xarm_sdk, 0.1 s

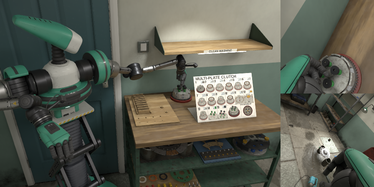R 485 -202 278, 13 2 -99, 97 21 13, 5, tips 15 32 125, 16 61 126, 7 43 74, -10 40 66, -21 39 59. L 165 839 131, 9 -19 -98, 44 -87 21, 26, tips 15 -19 124, 15 -75 125, 6 -43 74, -10 -40 66, -22 -39 59. Base. Camera 1076 -389 801, -67 59 -44, 66 75 0
right.set_servo_cartesian([485.0, -202.0, 278.1, 172.3, 0.5, 102.2])
right.set_gripper_position(41)
right.move_thumb(14.9, 32.4, 124.6)
right.move_index(15.6, 61.1, 125.7)
right.move_middle(6.5, 43.1, 73.6)
right.move_ring(-10.1, 40.1, 66.1)
right.move_little(-21.2, 39.1, 59.4)
left.set_servo_cartesian([164.5, 839.1, 131.4, 168.1, 0.4, 26.9])
left.set_gripper_position(227)
left.move_thumb(15.1, -18.6, 124.2)
left.move_index(15.1, -75.1, 125.4)
left.move_middle(6.3, -43.4, 74.1)
left.move_ring(-9.8, -39.9, 65.8)
left.move_little(-21.7, -39.0, 59.2)
base.move(0.0, 0.0, 0.0)

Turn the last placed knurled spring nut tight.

right.set_servo_cartesian([485.2, -202.2, 277.9, 172.3, 0.5, 102.2])
right.set_gripper_position(45)
right.move_thumb(14.8, 32.5, 124.6)
right.move_index(16.3, 61.3, 125.8)
right.move_middle(6.5, 43.1, 73.7)
right.move_ring(-10.1, 40.1, 65.9)
right.move_little(-21.0, 39.1, 59.4)
left.set_servo_cartesian([164.5, 838.5, 123.5, 168.0, 0.4, 26.8])
left.set_gripper_position(223)
left.move_thumb(15.2, -18.6, 124.2)
left.move_index(15.1, -74.6, 125.3)
left.move_middle(6.3, -43.9, 73.5)
left.move_ring(-9.8, -39.9, 65.9)
left.move_little(-21.6, -39.0, 59.7)
